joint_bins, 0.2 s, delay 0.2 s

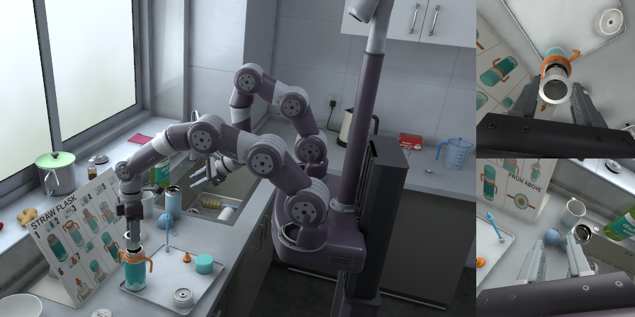R joints 2 28 27 132 0 -59 149, 464 -203 230, 78 -3 -62, 29 -87 41, 34. L joints -6 47 19 63 0 51 40, 567 132 211, 0 0 -100, -56 83 0, 48. Torso joints 836. Base. Camera 104 1162 995, 13 -90 -42, -98 -18 6

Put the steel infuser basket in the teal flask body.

128 128 128 128 128 128 128 91 128 128 129 129 128 126 129 104 128 128 128 128
